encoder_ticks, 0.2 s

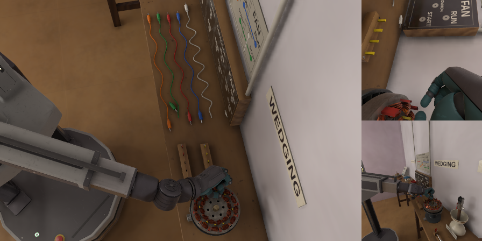R joints -24 79 84 56 -38 -126, 665 374 145, 71 20 -67, -21 98 7, 0, tips 17 35 104, 19 57 104, 7 33 76, -8 29 70, -17 31 61. Torso joints 691. Base. Camera 694 116 1342, -22 27 -94, 77 64 0
1775,2946,84,2681,1619,611,0,17,35,104,19,57,104,7,33,76,-8,29,70,-17,31,61,691,0,0,2048

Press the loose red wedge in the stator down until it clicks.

1769,2958,86,2641,1608,657,0,17,36,104,19,59,104,7,34,82,-8,30,75,-18,32,66,691,0,0,2048
